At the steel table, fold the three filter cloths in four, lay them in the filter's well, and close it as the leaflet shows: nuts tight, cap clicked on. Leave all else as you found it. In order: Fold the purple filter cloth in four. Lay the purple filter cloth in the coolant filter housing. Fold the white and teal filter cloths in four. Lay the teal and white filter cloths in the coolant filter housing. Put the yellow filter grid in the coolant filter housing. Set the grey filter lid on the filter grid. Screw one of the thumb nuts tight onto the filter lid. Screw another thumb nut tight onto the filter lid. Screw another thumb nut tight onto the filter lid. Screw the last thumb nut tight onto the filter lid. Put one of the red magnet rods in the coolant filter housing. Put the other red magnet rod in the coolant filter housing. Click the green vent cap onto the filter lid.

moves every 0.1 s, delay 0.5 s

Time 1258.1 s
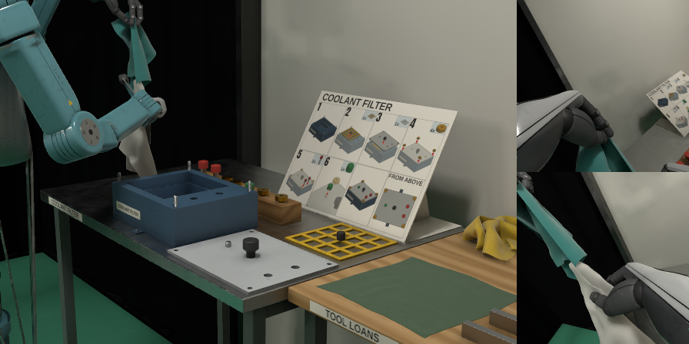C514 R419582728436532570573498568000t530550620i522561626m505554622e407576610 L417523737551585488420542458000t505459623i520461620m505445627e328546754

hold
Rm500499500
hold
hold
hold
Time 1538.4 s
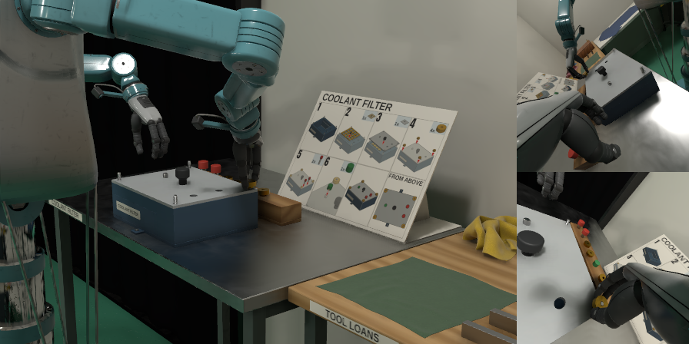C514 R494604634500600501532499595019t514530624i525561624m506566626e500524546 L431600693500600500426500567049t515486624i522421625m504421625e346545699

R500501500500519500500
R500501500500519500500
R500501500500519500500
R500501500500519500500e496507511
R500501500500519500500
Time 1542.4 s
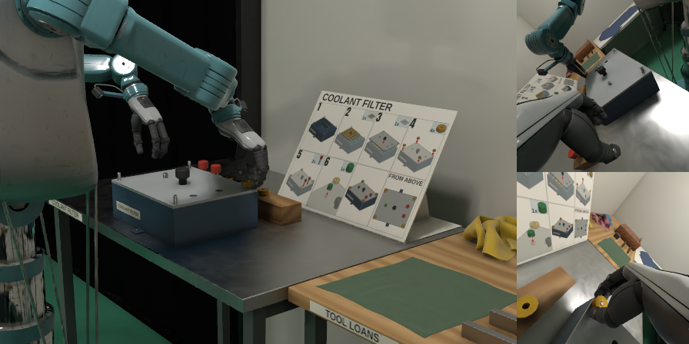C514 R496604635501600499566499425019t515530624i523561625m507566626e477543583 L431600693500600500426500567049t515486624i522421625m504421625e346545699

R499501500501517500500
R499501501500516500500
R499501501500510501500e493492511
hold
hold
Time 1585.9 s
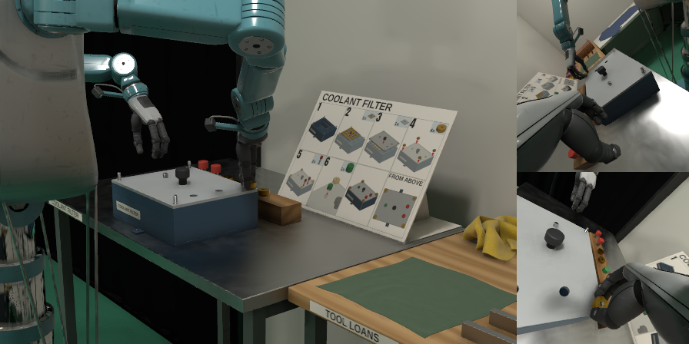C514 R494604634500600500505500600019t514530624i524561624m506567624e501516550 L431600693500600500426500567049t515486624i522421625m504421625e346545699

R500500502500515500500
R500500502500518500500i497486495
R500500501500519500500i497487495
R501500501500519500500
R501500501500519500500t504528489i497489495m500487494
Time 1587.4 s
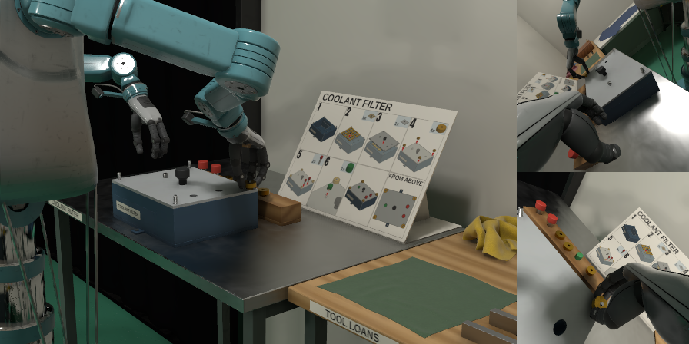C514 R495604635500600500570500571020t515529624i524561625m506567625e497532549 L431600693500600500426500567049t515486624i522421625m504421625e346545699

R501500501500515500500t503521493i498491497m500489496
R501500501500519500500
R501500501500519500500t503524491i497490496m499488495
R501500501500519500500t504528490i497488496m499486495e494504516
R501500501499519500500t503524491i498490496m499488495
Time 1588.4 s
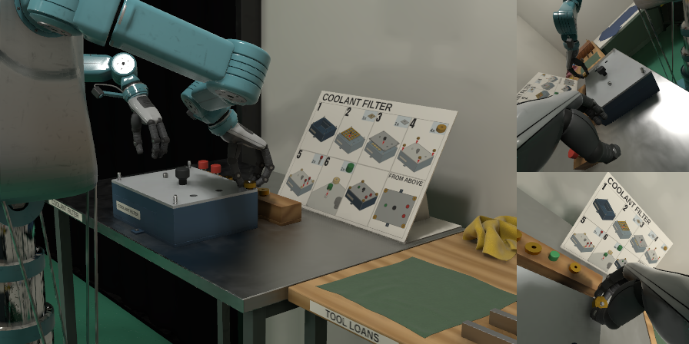C514 R495604635500600501594500534019t515530624i524561625m506567625e493537559 L431600693500600500426500567049t515486624i522421625m504421625e346545699

Rt503521493
hold
hold
R500500500500507500500
R501500501500515500500
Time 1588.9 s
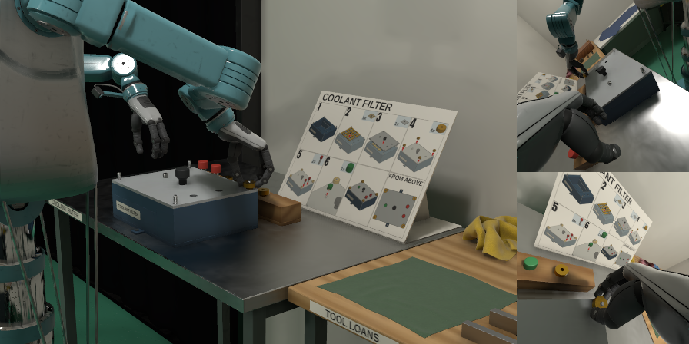C514 R495604635500600500600500498019t514530624i524561625m506567625e489540566 L431600693500600500426500567049t515486624i522421625m504421625e346545699

R501500501500518500500e492502515
R501499500500518500500
R501500500500518500500t504524491i498489496m500487495
R501500500500518500500t504523492i499490497m500488495
R500499500500518500500t504521493i499491497m500489496
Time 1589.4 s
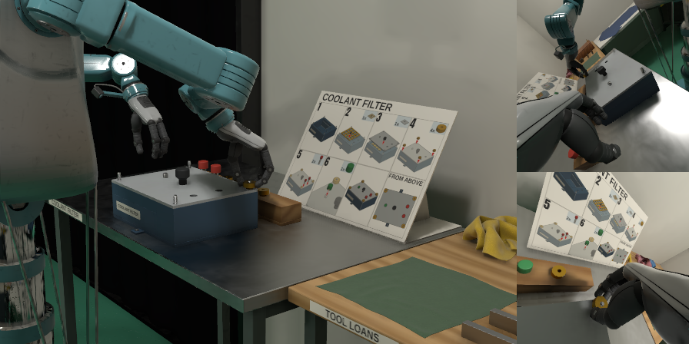C514 R495604635500600500600500493020t514530624i524562625m506567625e487541568 L431600693500600500426500567049t515486624i522421625m504421625e346545699

R500500501500518500500
R500500501500518500500
R500499501500516500500t504524492i498490497m500487495
R500500501500510500500t504527490i497488496m500485494
Rt505530488i497486495m500484493
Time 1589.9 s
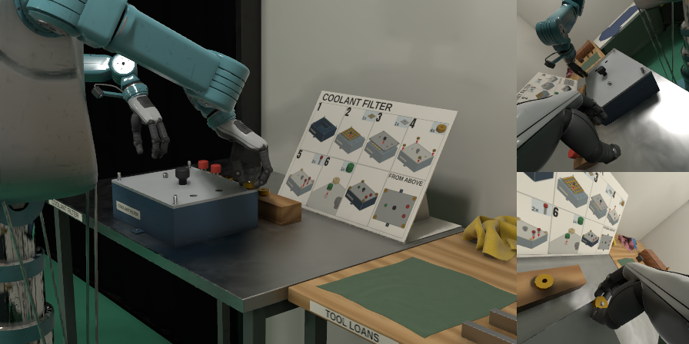C514 R496604635500600500591500458020t514530624i524561625m506567625e483543575 L431600693500600500426500567049t515486624i522421625m504421625e346545699

Rt505529488
Rm500483493
R500500500500501500500
R500500500500508500500
R501500500500514500500
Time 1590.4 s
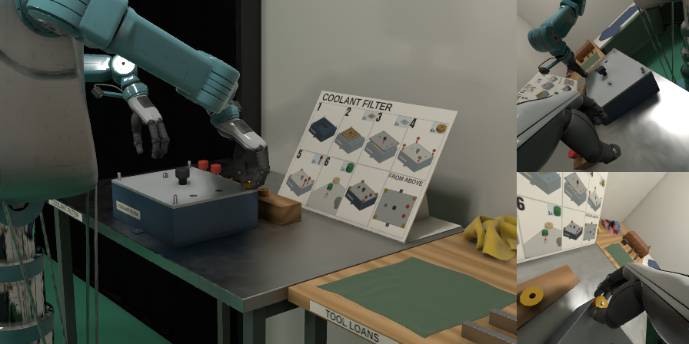C514 R496604635500600500577500436019t514530624i524561625m506568625e478544580 L431600693500600500426500567049t515486624i522421625m504421625e346545699

R501500500500517500500t505526490i497488496m499485494
R501499500500518500500t505528488i497488495m499484493
R501500500500518500500t506529488i497487495m499483493e492493514
R500500500500518500500
R500499499500518500500e493490514
R500500499500518500500
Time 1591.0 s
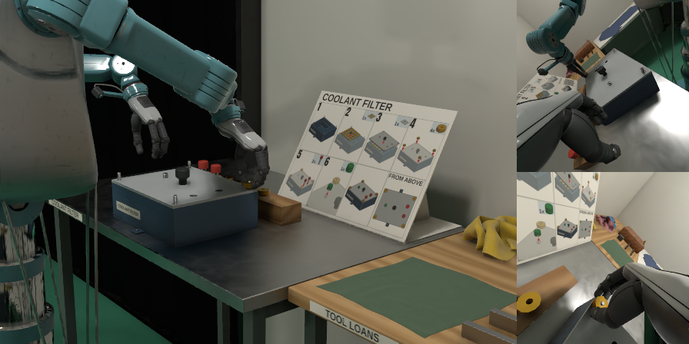C514 R496604635500600500570500428019t514530624i524561625m506568625e476544583 L431600693500600500426500567049t515486624i522421625m504421625e346545699

R500500500500519500500e490487516
R499499500500517500500
R499499500500511500500
Rt503529488i498487496m500480492
hold
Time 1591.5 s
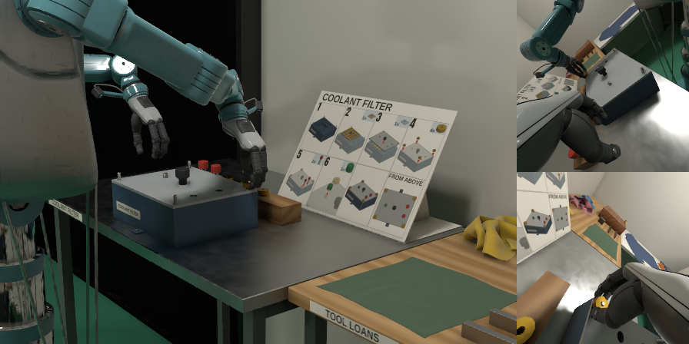C514 R497604635500600500543500410019t513530624i523561625m506568625e472540590 L431600693500600500426500567049t515486624i522421625m504421625e346545699

Rt495520491m499479490
Rt496512494i499491496m499485494
Rt494503499i500498499m499492497
Rt492483505i501512501m501504500
Rt491470506i501518501m500512501
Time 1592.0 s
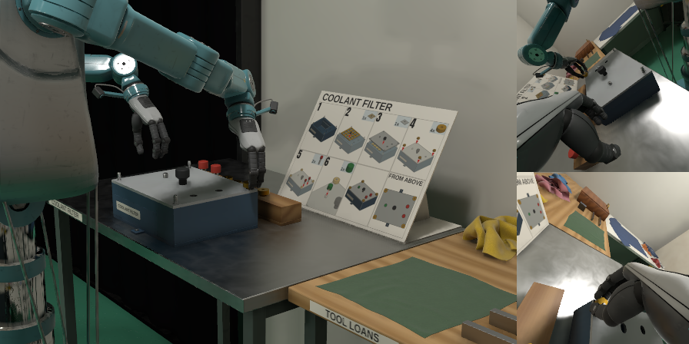C514 R498604635500600500521500402007t522539621i522556623m506567625e467536596 L431600693500600500426500567049t515486624i522421625m504421625e346545699

Rt491468506i501515501m500513501
Rt489466505i500513501m500511501
Ri500507500m500504500
Rt498495500
Rt501502500
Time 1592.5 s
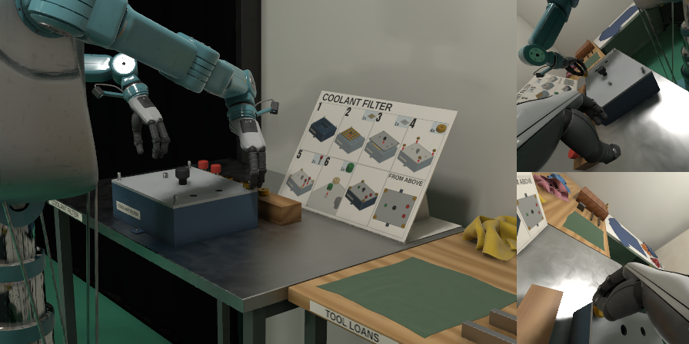C514 R498604634501600500521499402000t524549618i523558625m506565625e468536596 L431600693500600500426500567049t515486624i522421625m504421625e346545699

Rt501504500
Rt501503500
R498500498
R496499497500498500500e511501490
R497499497500487500500e518501484
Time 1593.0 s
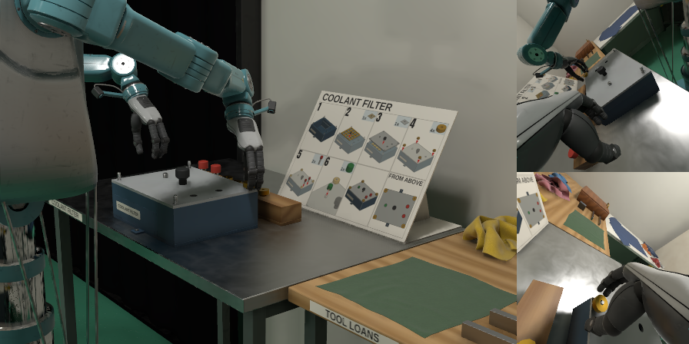C514 R497604635500600500521500402050t514512624i524576625m506578625e467536596 L431600693500600500426500567049t515486624i522421625m504421625e346545699

R499500499500475500500
R499501499500470500500
R500500499500469500500
R500500500500468500500e519496481
R500500500500468500500
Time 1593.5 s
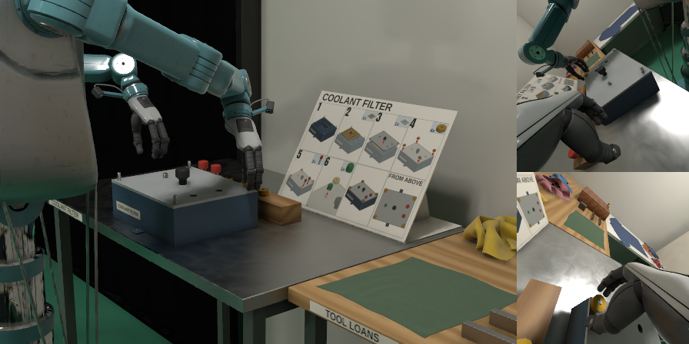C514 R496604635500600500525500403047t515516624i524577625m506578625e469537594 L431600693500600500426500567049t515486624i522421625m504421625e346545699

R500500500500469500500
R500500500500469501500
R500500500500469501500
R500500500500469500500e515490481
R500500500500469500500
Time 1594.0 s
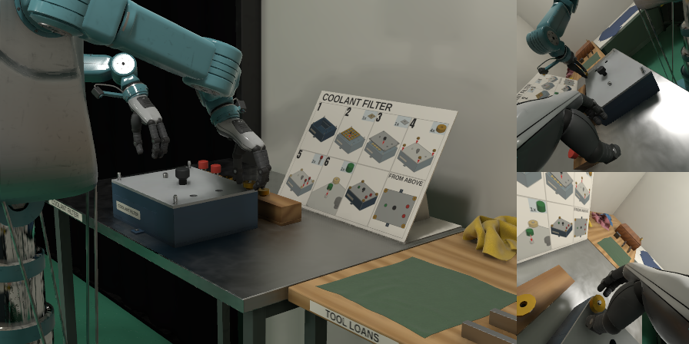C514 R496604634500600500568500427046t515516624i524577625m506578625e480537583 L431600693500600500426500567049t515486624i522421625m504421625e346545699

R500500500500469500500
R500500500500469500500
R500500500500469500500
R501499500500468501500
R501500500500468501500
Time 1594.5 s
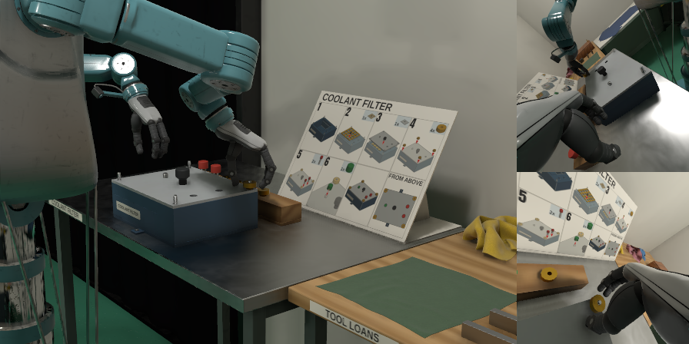C514 R496604634500600500597500477046t515516624i524577625m506578625e488534573 L431600693500600500426500567049t515486624i522421625m504421625e346545699

R500500500501469500500
R500500500501469500500
R500500500500469501500e507486483
R500500500500469501500
R500500500500469500500
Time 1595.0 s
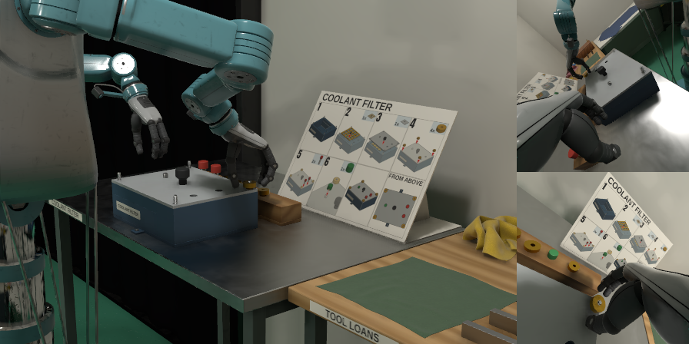C514 R496604634500600499591500541046t515516624i524577625m506578625e495529561 L431600693500600500426500567049t515486624i522421625m504421625e346545699

R501500499500471500500
R500499499500481500500
R499500499
R498501499
Re500498501
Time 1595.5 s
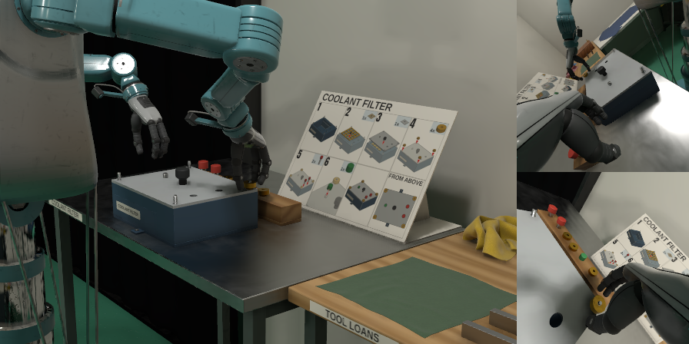C514 R495604634500600500554500584046t515516624i524577625m506578625e499523551 L431600693500600500426500567049t515486624i522421625m504421625e346545699

hold
hold
hold
Rt500503500i500498500m500497500
R501501500t500505500i500495500m500495500
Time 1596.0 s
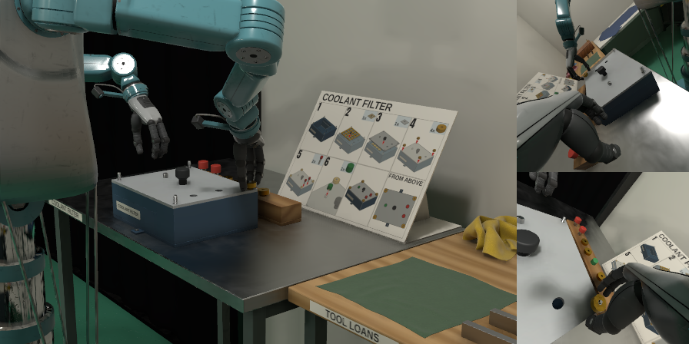C514 R495604634501600500534500594046t515516624i524577625m506578625e500519549 L431600693500600500426500567049t515486624i522421625m504421625e346545699

Rm500495500
R500500500t500504500i500496500m500495500
Rt500504500i500496500m500495500
Rt500504500i500496500m500495500
Rt500504500i500496500m500495500
Rt500504500i500496500m500495500
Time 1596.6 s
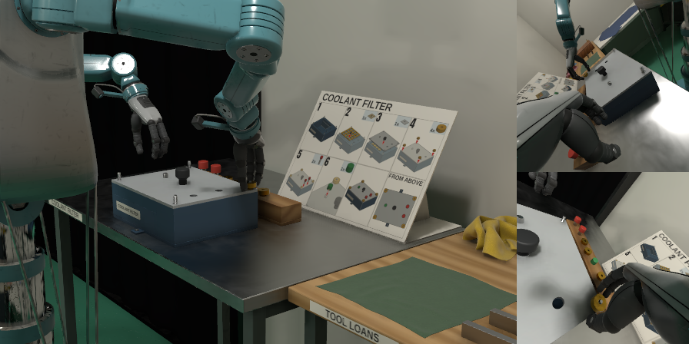C514 R495604634500600500534500594040t515519624i524574625m506574625e500519550 L431600693500600500426500567049t515486624i522421625m504421625e346545699

Rt500504500i500496500m500500499
Rt500504500i500496500m500501499
Rt500505500i500501500
Rt500505498i499497499m500496499
Rt502517494i498491497m500490497
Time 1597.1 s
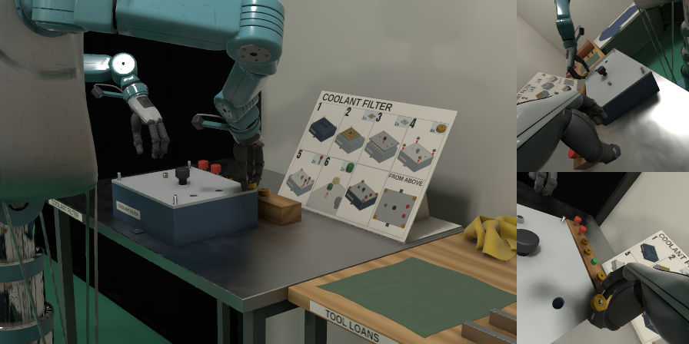C514 R495604634500600500534500594029t515525624i524568625m506568626e500519550 L431600693500600500426500567049t515486624i522421625m504421625e346545699

Rt503527490i498484495m499485495
Rt502521493i499487496m500488496
Rt502522493
Rt503525491i498487496m500487495
Rt502521493i498489497m499489496
hold
R500500500500501500500
R500500500500507500500t503521493
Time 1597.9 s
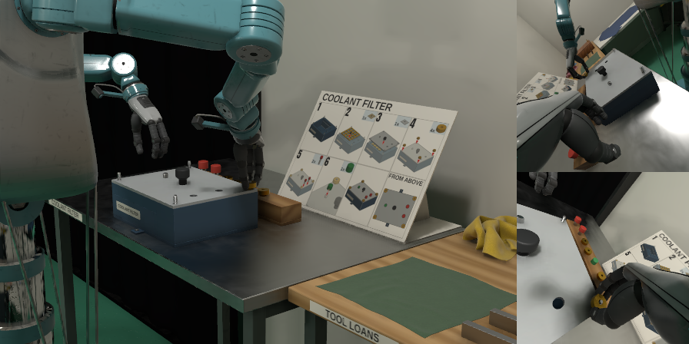C514 R495604634500600500534500594022t515530624i525565625m507567625e500519550 L431600693500600500426500567049t515486624i522421625m504421625e346545699

R500500500500514500500
R500500500500518500500
R500500500500517500500t504524491i497488496m500487495
R501500499500511500500t504527489i497488496m500485494
Rt505530487i497487495m499484493
Rt505529488m499483493
hold
R502500499500502500500
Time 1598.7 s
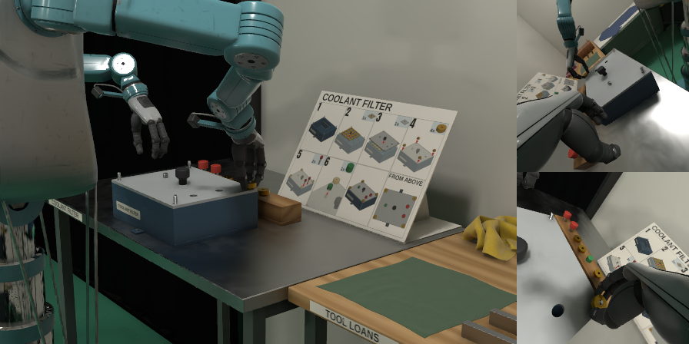C514 R495604634500600500549500587021t515530624i525564625m506567625e499522550 L431600693500600500426500567049t515486624i522421625m504421625e346545699

R502500499500508500500
R502500499500514499500e499502506
R502500499500517499500
R502500498499517500500t508529488
R502500498499512500500
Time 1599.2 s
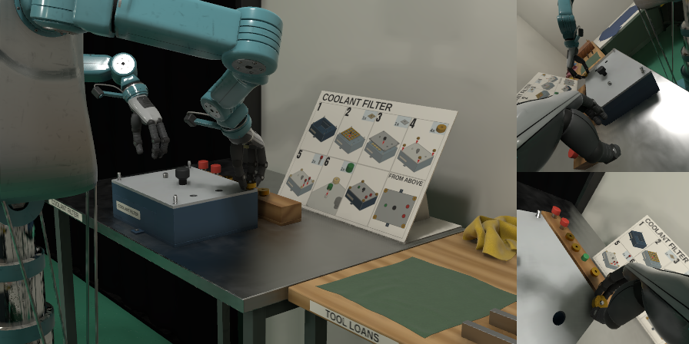C514 R495604634500600500557500582020t514531624i524563624m507568625e499524550 L431600693500600500426500567049t515486624i522421625m504421625e346545699

hold
Rt511529488m498481492
hold
R502500498500502500500
R502500499500508500500
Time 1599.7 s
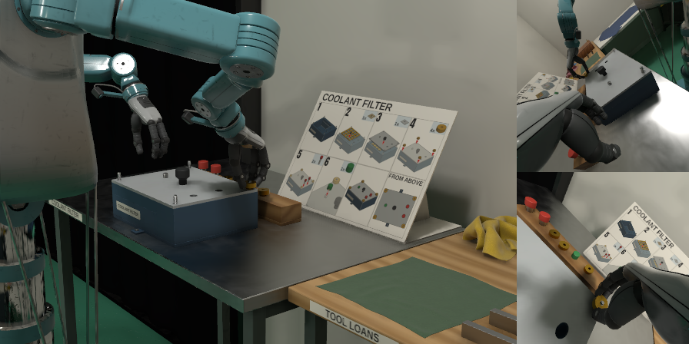C514 R494604635500600500575500567020t511531623i524563624m507569625e498526554 L431600694500600500426500567049t515486624i522421625m504421625e346545699

R501500499500515500500
R501500499500518500500
R501500499500517500500
R500500499499511500500t511529488i497486496
R500500499499505500500
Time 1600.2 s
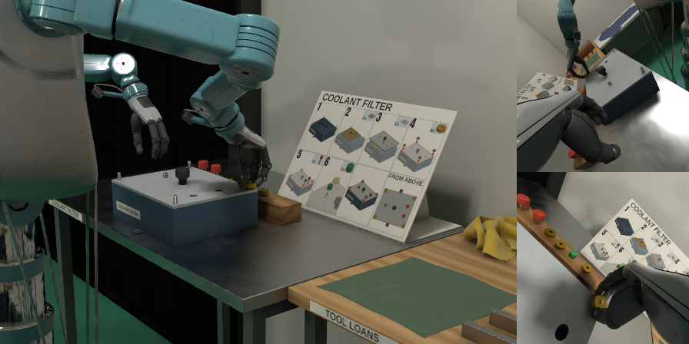C514 R495604634500600500577500564020t513530624i524564624m506567625e498526554 L431600693500600500426500567049t515486624i522421625m504421625e346545699

R500500499500502500500t513529487i497486495
hold
R500500499500502500500
R500500500500508500500
R500500500500515500500e496502512
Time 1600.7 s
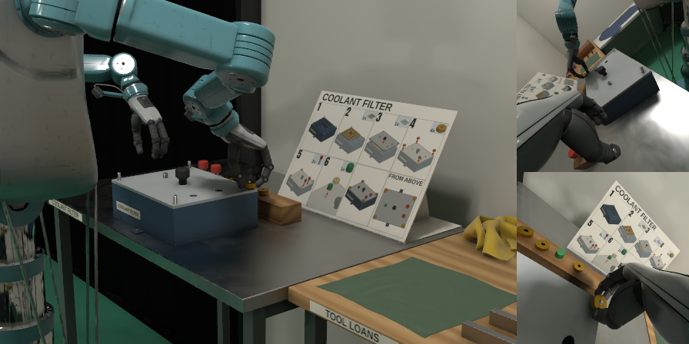C514 R495604634500600500590500544020t512531623i525564625m506567625e496530558 L431600693500600500426500567049t515486624i522421625m504421625e346545699

R500500500499518500500
R500500500499517500500t514530487i496486495
R500500497499511500500t504527489
R499500495t493518493i498491497m500485494
Rt491507498i499489497m500484494
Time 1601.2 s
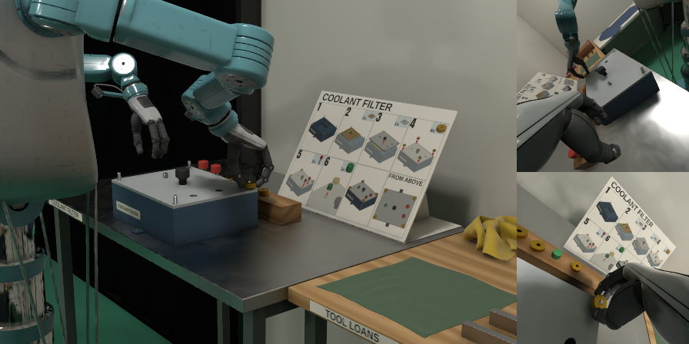C514 R495604634500600501593500537020t512530623i525564625m506567625e495530559 L431600693500600500426500567049t515486624i522421625m504421625e346545699

hold
Rt494507497
Rt494497502i499496498m499491496
Rt491477507i500510501m499505499
R496501495499500501500t490467507i500518501m500514500
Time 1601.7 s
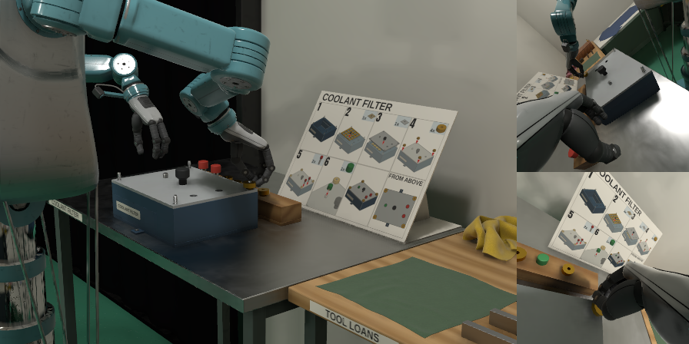C514 R496604636501600501598499518000t528552616i523559623m506564624e493532565 L431601694500600500426500567049t515486624i522421625m504421625e346545699

Rt489467507i500519501m500516500
Rt487462505m500513501
R500503498500500500500t488475501m500505500
Rt495491501
Rt499502500m500499500
R500499500
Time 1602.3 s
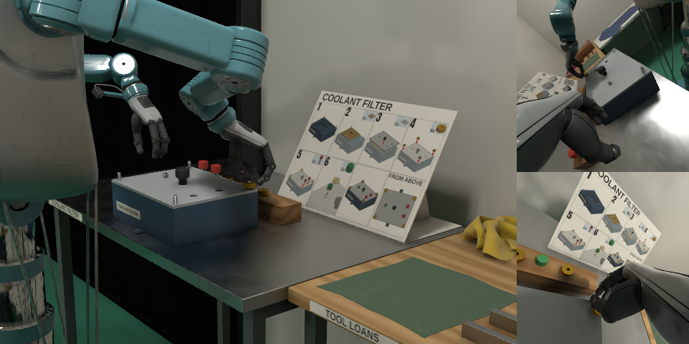C514 R496603636501600501598499518008t528545618i524566625m506568624e493532565 L431600694500600500426500567049t515486624i522421625m504421625e346545699

Rt502505500
hold
R500499501
hold
hold
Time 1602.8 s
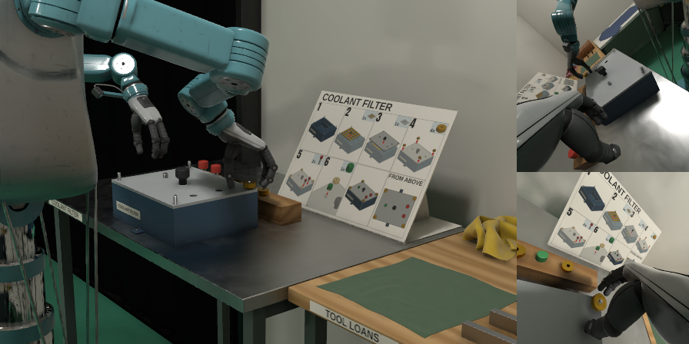C514 R495604634500600500599500517054t514511624i524579625m506580625e493532564 L431600693500600500426500567049t515486624i522421625m504421625e346545699

R500502500501500498500t500502500i500498500m500497500
R499503500501500496500t500503500m500498500
Rt501514499i500493500m500494499
R500501500500500498500t500504500i500496500m500496500
Rt500506500
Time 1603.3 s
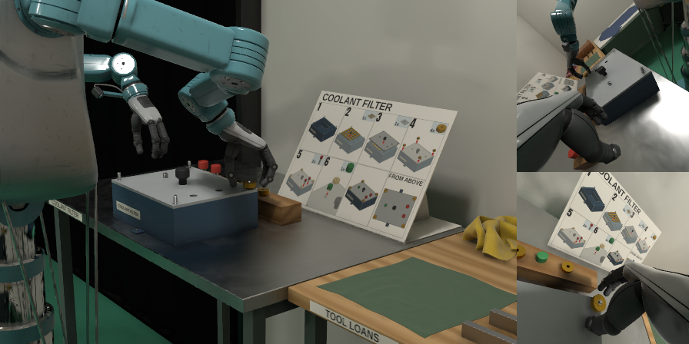C514 R495604634500600500598500517050t515515624i524579625m506579625e493532564 L431600693500600500426500567049t515486624i522421625m504421625e346545699

R500501500t501515497i499492499m500491498
Rt501522495i499488498m500488497
Rt499496501i500501501m500501501
Rt499489502m500505502
Rt499487502i501507501m500506502
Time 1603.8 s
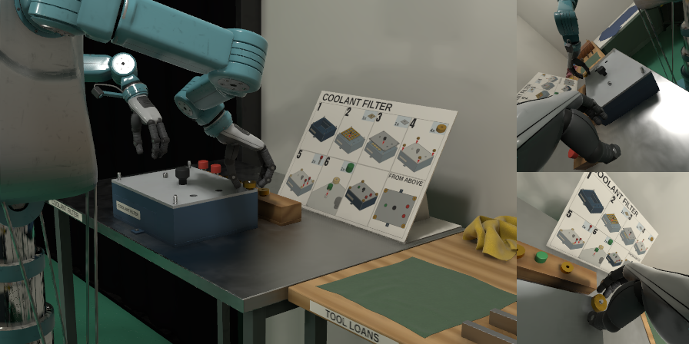C514 R495605634504600501598496517037t516522624i524574625m506574625e493533565 L431600693500600500426500567049t515486624i522421625m504421625e346545699

Rt499489501i500503500m500503500
Rt500491501i500500499
Rt500501501i500496500m500496500
Rt500505500i500490500m500490500
Rt500508500i500489500m500489500
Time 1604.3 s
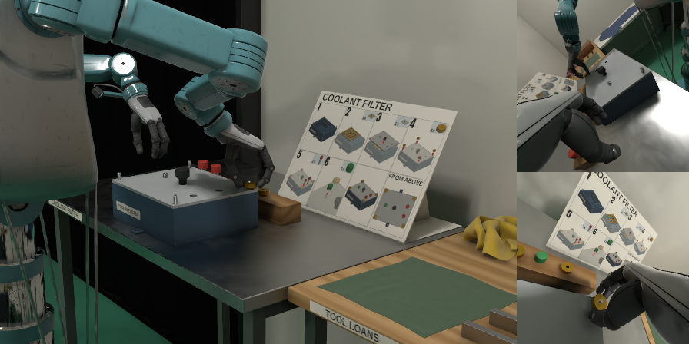C514 R495605634505600501598495517030t515526624i523571626m506571625e492533565 L431600693500600500426500567049t515486624i522421625m504421625e346545699

Rt501511498i500496499m500496499
Rt502521494i499494497m500493496
Rt503530489i498490496m499488494
Rt503530488i498487495m499486493
Ri498485496m499484494
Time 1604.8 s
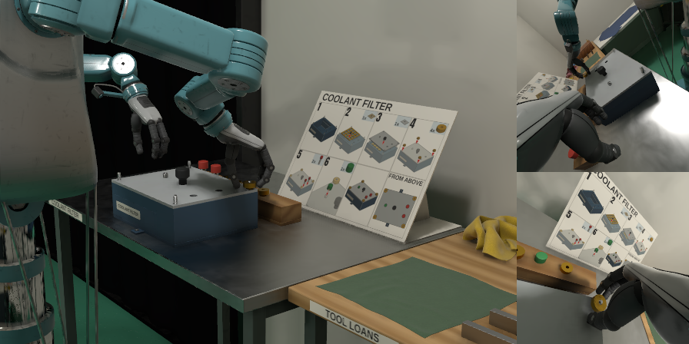C514 R495604634504600501598496517032t515522625i524568626m506569626e493533565 L431600693500600500426500567049t515486624i522421625m504421625e346545699

Rt503528489i498485495
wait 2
R500501500500505500500
R500501500500509500500t503527490i498487496m500486495
R500501500500512500500
R500501500500511500500
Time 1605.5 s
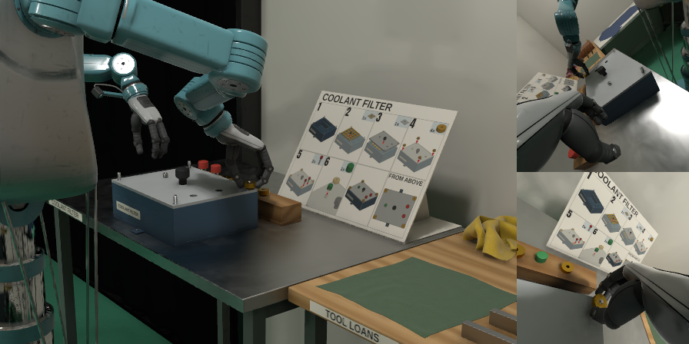C514 R495605634505600501598495517021t515530623i524565625m505567625e492533565 L431600693500600500426500567049t515486624i522421625m504421625e346545699

R500501499500507500500t505526490m500486494
Rt506525491i498488496
Rt506524491m500486494
hold
R501501499500501500500
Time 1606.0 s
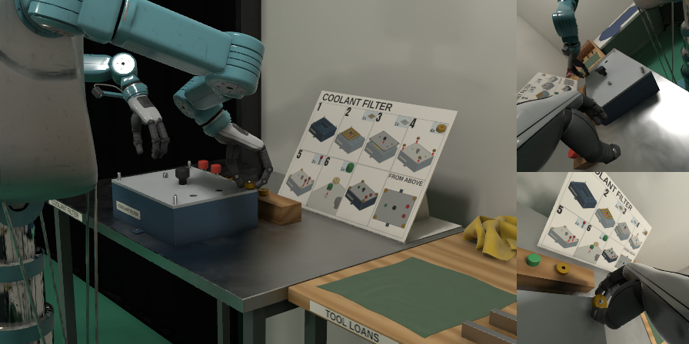C514 R495605635504600500600496504021t513530623i524565624m506567625e491534567 L431600693500600500426500567049t515486624i522421625m504421625e346545699

R501501500500505500500
R500501500500510500500e495501509
R500501499500512500500t507524492i497489497m499487495
R501501499499512500500
R500501499499508500500t510523492
hold
R500501498
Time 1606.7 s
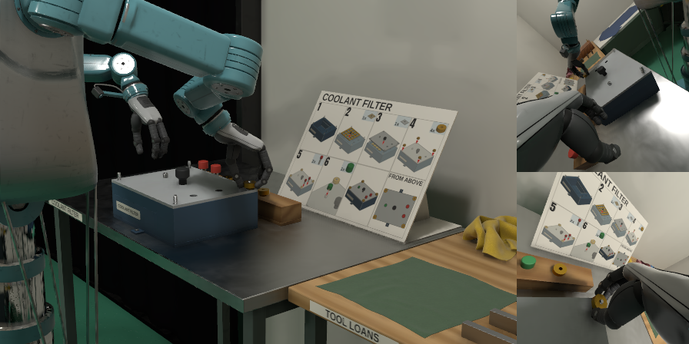C514 R495605635504600500600496500020t512530623i525565624m506567625e490535569 L431600693500600500426500567049t515486624i522421625m504421625e346545699

Rt512522492i497490497
R500501498500502500500m500487495
R500501498500506500500
R500501499500510500500
R500501499500512500500
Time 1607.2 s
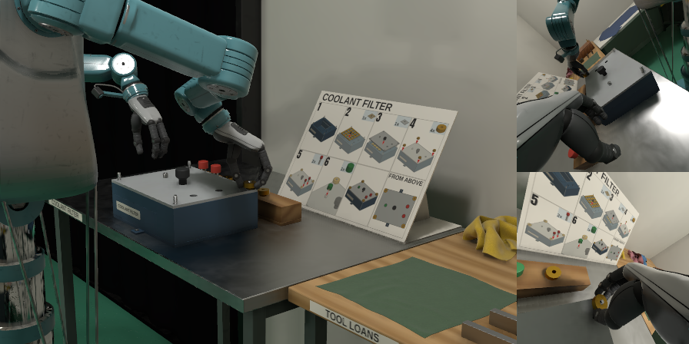C514 R495605635504600499599496484020t510530623i524564625m506567625e488536573 L431600694500600500426500567049t515486624i522421625m504421625e346545699

R500501499500512500500t513523492
R500501497499509500500
Rt505522492
Rt499518494m499486494
Rt496516494
Rt496512496i499494498m500489496
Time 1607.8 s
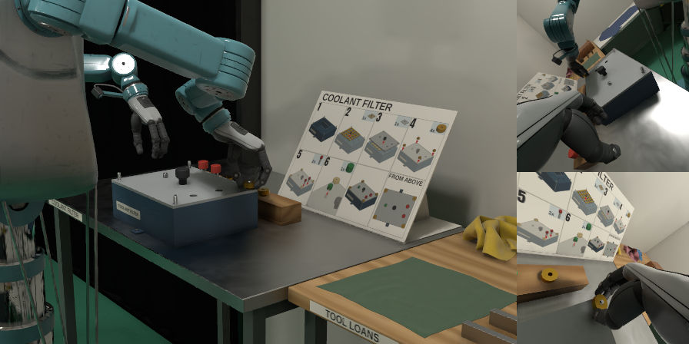C514 R495605635504600499596496473021t514530623i524564625m506568625e486537574 L431600693500600500426500567049t515486624i522421625m504421625e346545699

Rt499504499i500498499m500496499
Rt501500500i500501500m501501500
Rt500499500i500502500m500501500
Rt500499500i499502500m500502500
Rt499498500i499501500m500502500
Rt497493500i499504500m500506500
Rt492484501i500512500m500510500
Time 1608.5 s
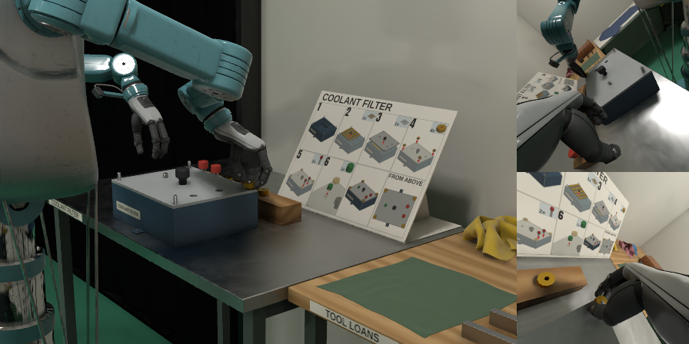C514 R496605636504600499594496466016t523534623i523562624m506567625e485538576 L431600694500600500426500567049t515486624i522421625m504421625e346545699

Rt489481501i500514500m500507500
Rt489482500i500509500
Rt491486500i500502501
Rt494490500
Ri500499500
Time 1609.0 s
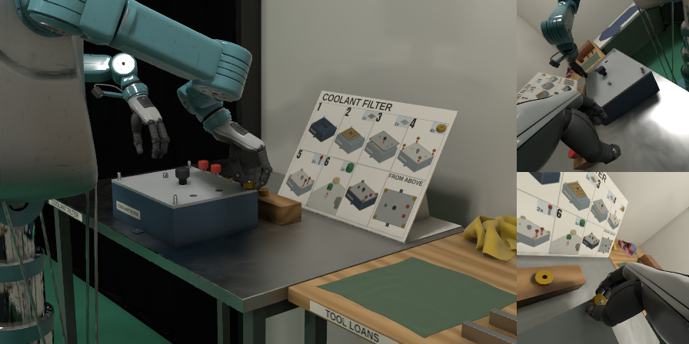C514 R495605634504600498594496466024t525530623i523567625m506571625e485538576 L431600693500600500426500567049t515486624i522421625m504421625e346545699

R498500500t498496500
R497500499t499498500
Rt501501500
Rt502503500
Rt503505500
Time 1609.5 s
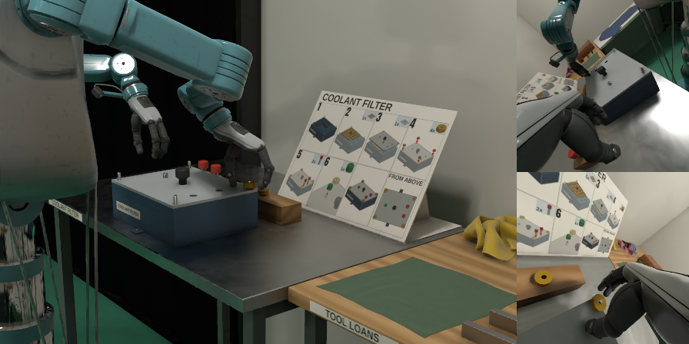C514 R495605634504600498594496465053t512510624i523579626m506578625e485538576 L431600693500600500426500567049t515486624i522421625m504421625e346545699

Rt503505500
Ri500498500m500497500
Rt502506501i500496501m500496500
Rt502506501
Ri500497500
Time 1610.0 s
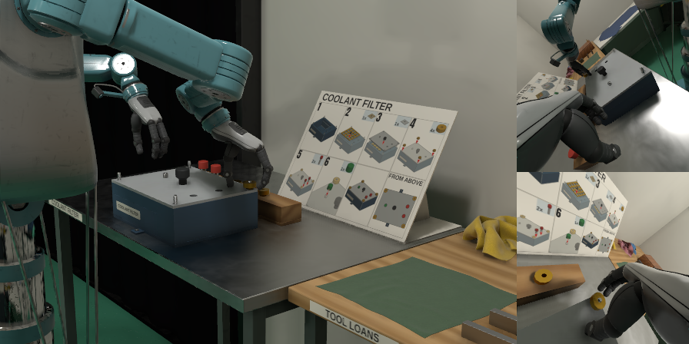C514 R495605634504600498594496466055t511509624i523578625m506578625e485538575 L431600693500600500426500567049t515486624i522421625m504421625e346545699

Rt501501500
Rt501504499i500497499m500498499
Rt501510498i500494499m500494499
R500501500t502520496i499489498m500490497
Rt502529492i499484497m500485496
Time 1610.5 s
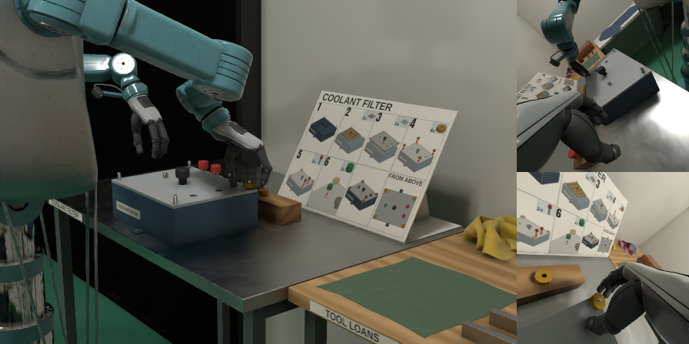C514 R495604634504600498594496466045t514515625i523575626m506575625e485538575 L431600693500600500426500567049t515486624i522421625m504421625e346545699

Rt502527491i499485496m500486495
Rt502521493i498484496m500488497
Rt501515496i498487497m500491498
hold
Rt501519494i498486496m499490496
Rt502522492i498485496m499489496
